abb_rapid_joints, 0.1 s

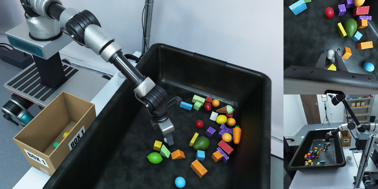R joints 21 80 17 41 -4 45 -64, 755 -135 576, 29 15 -95, 70 -70 11, 32. Torso joints 23. Camera 825 -665 1376, -26 64 -72, 90 43 6
MoveAbsJ [20.9,80.4,16.7,41.5,-3.7,45.3,-63.8], vmax, fine, tool0;
g_MoveTo 32.2;
Set_torso [23.2];

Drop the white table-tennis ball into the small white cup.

MoveAbsJ [21.1,78.3,16.7,43.1,-3.6,45.7,-63.4], vmax, fine, tool0;
g_MoveTo 27.7;
